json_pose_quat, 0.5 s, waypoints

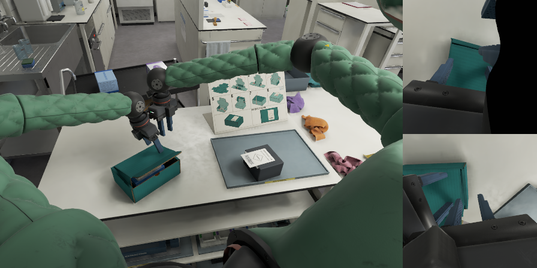R 816 47 164, -12 -2 -99, 53 -85 -5, 34. L 795 107 120, -1 -27 -96, -92 -38 12, 69. Base. Camera 43 235 774, 72 -31 -62, -39 -92 2
{"right": {"position": [0.816, 0.047, 0.164], "rotation": [0.008, -0.959, -0.276, 0.060], "gripper": 0.034}, "left": {"position": [0.795, 0.107, 0.120], "rotation": [0.117, 0.827, -0.546, 0.069], "gripper": 0.069}, "base": [0.000, 0.000, 0.000]}

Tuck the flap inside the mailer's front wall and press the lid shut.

{"right": {"position": [0.801, 0.035, 0.164], "rotation": [-0.004, -0.953, -0.298, 0.057], "gripper": 0.031}, "left": {"position": [0.800, 0.112, 0.125], "rotation": [0.085, 0.830, -0.546, 0.080], "gripper": 0.072}}
